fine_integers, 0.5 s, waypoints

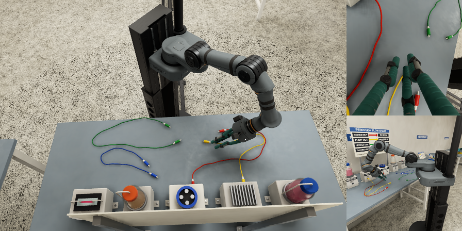R 495 -191 70, -47 -50 -73, -68 -32 66, 22. Base. Camera 668 -635 1122, -37 35 -86, 74 67 -5
49535,-19123,7038,20801,-11835,-2186,2223,0,0,0

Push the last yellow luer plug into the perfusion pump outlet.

48064,-15598,5476,21138,-11641,-4714,2223,-1,0,-1
